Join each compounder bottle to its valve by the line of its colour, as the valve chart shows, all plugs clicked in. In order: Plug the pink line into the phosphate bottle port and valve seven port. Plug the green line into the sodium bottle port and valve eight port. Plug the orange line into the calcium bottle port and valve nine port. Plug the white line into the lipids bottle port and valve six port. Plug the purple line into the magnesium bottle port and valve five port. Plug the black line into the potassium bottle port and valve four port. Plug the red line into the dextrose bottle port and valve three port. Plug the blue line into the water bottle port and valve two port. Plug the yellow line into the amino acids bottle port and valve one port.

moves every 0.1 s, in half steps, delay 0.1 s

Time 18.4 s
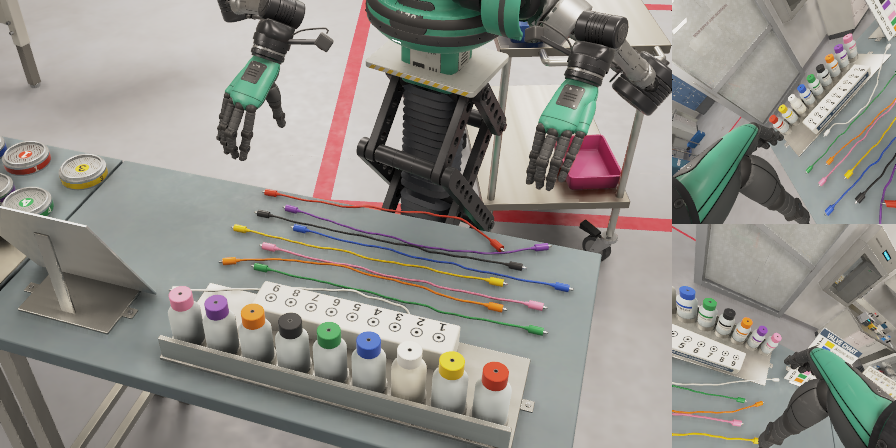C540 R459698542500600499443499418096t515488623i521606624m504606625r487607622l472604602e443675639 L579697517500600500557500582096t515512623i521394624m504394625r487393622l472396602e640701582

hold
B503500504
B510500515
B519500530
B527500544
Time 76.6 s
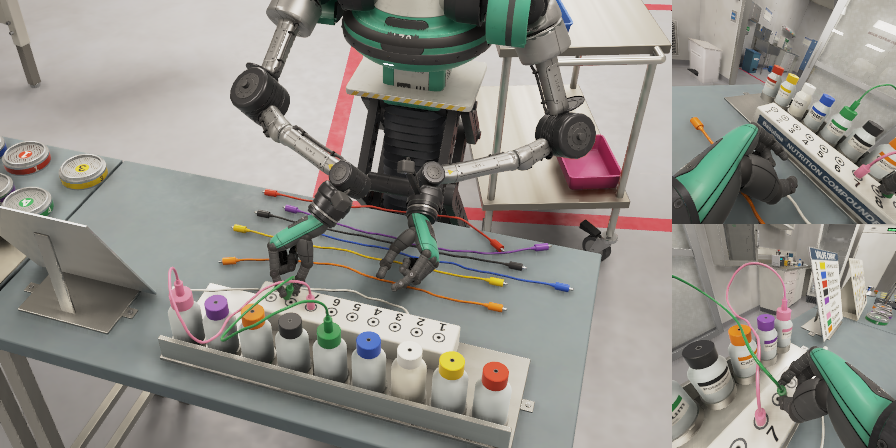C540 R469751500495585447400494499000t507537623i518558626m507545563r490543556l478542551e453712599 L514758513428550451443499582014t515473625i515432626m506457574r490460566l478461559e610737594

R500508500t508517495i502482493
Rt506521493i503481493
hold
Rt505520493
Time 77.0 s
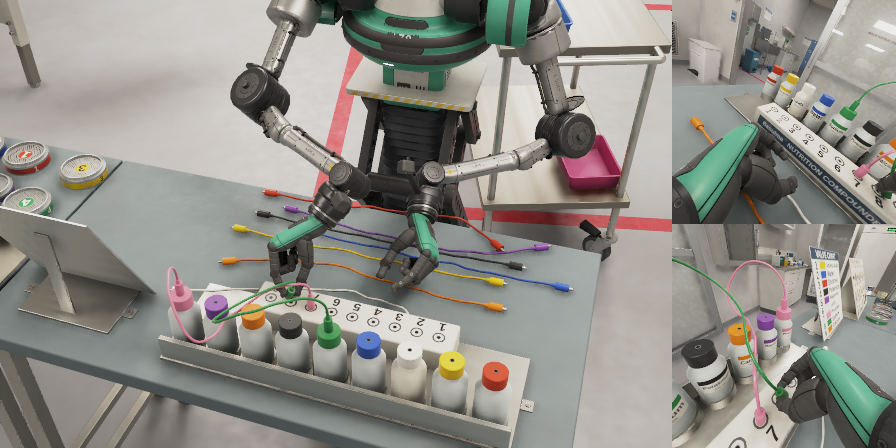C540 R469752500495585447400494499001t508535624i516557625m507545563r490543556l478542551e453712599 L514758513428550451443499582014t515473625i515432626m506457574r490460566l478461559e610737594

hold
hold
R500500500
R500496500t506519494i504482492
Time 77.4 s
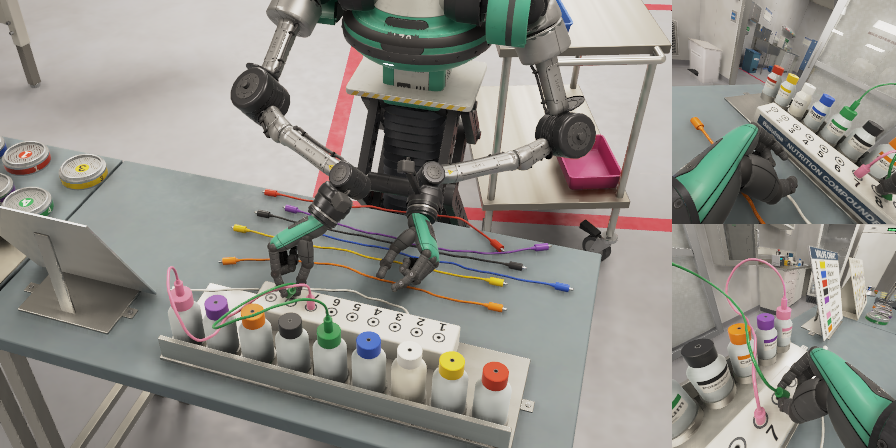C540 R469752500495585447400494499000t506536623i516556626m507545563r490543556l478542551e453712599 L514758513428550451443499582014t515473625i515432626m506457574r490460566l478461559e610737594

R500492500
R498488501t505520493
Ri497487495
R500494500t513514496i497487494
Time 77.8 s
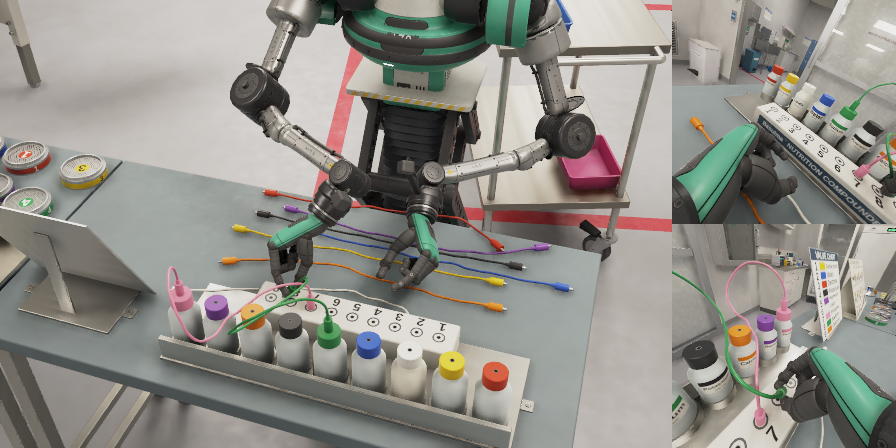C540 R469750500495585448400494500000t503543621i522551624m507545563r490543556l478542551e453711599 L514758513428550451443499582014t515473625i515432626m506457574r490460566l478461559e610737594

hold
hold
hold
hold
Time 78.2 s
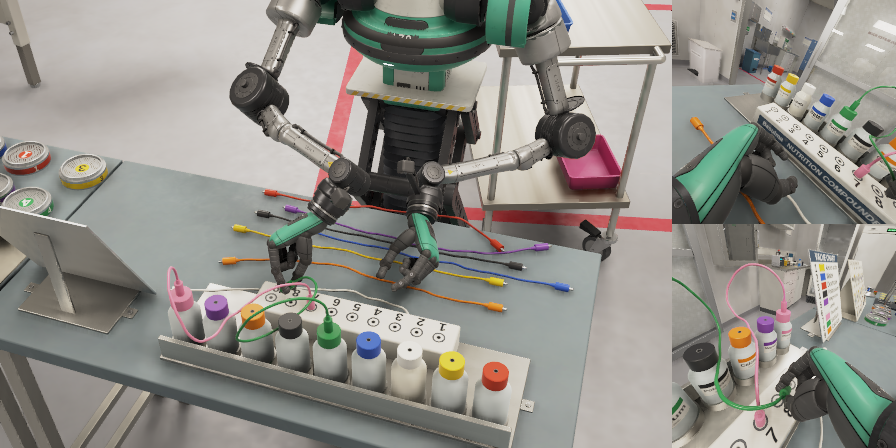C540 R469750500495585448400494500000t500542621i519552624m507545563r490543556l478542551e453711598 L514758513428550451443499582014t515473625i515432626m506457574r490460566l478461559e610737594

Rt516510499i500490496
Rt515508499i499491497
Rt515508499i499492497
Rt513509498i500491496
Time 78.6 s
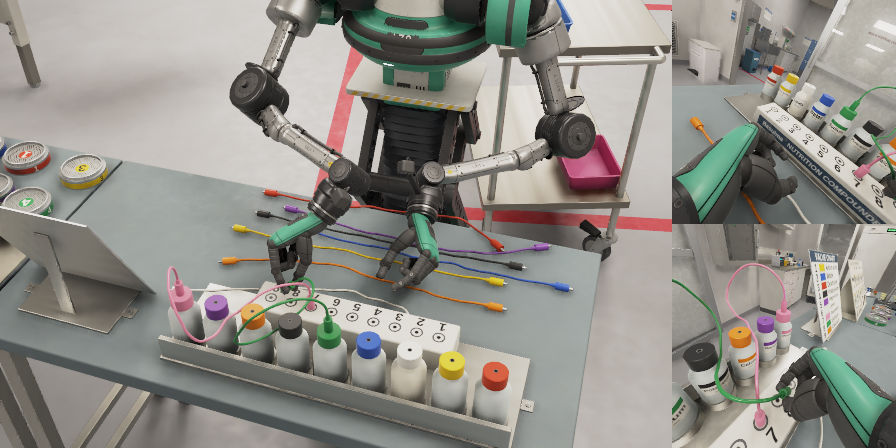C540 R469750500495585447400494499000t503538623i517554625m507545563r490543556l478542551e453711598 L514758513428550451443499582014t515473625i515432626m506457574r490460566l478461559e610737594

Ri502491497
Rt506506499i501496499
Rt505510497i501492497
Rt504499502i499502502m500499512r500497510l501497509
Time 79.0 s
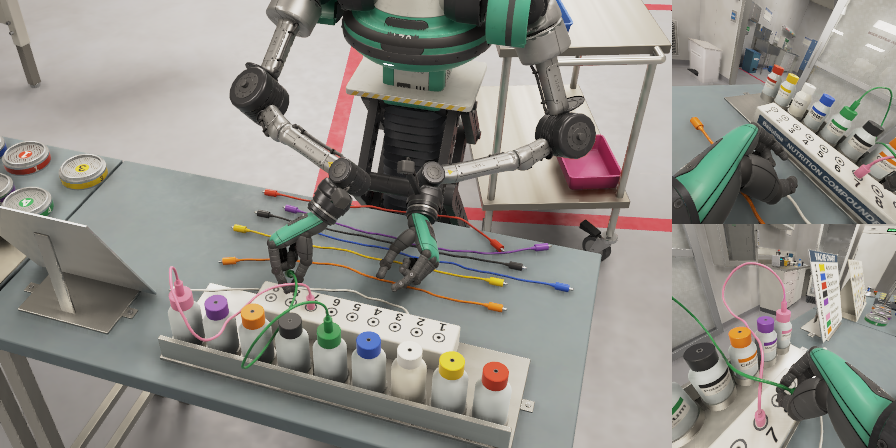C540 R469750500495585447400494499000t512541623i518550624m507545563r490543556l478542551e453711598 L514758513428550451443499582014t515473625i515432626m506457574r490460566l478461559e610737594

Rt503501501i499501501
hold
Rt503506498i501494498m500500502r500500502l500500501
Rt503511496i502489496m500500497r500501498l500501498
